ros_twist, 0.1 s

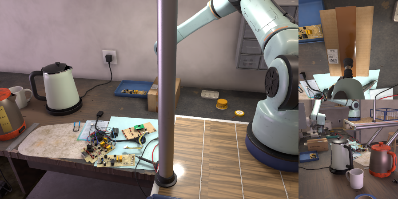R 763 332 879, 20 4 -98, 17 -99 -1, 0. Camera -283 146 1408, 84 21 -51, 23 -97 -3

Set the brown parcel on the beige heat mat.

twist: {linear: {x: 0.012, y: 0.006, z: -0.067}, angular: {x: -0.17, y: 0.13, z: -0.02}}
gripper: {position: 0.000}
